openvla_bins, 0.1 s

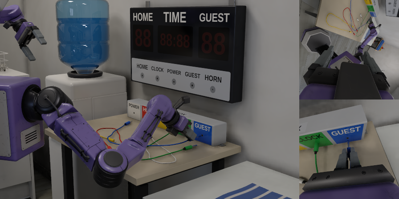R 158 139 1529, 60 54 59, 62 16 -77, 13. L -482 -212 1709, 58 78 -24, 60 -61 -52, 94. Camera 1305, 0 -98 -21

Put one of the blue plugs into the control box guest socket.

131 127 130 129 129 128 0 128 128 128 128 128 128 255
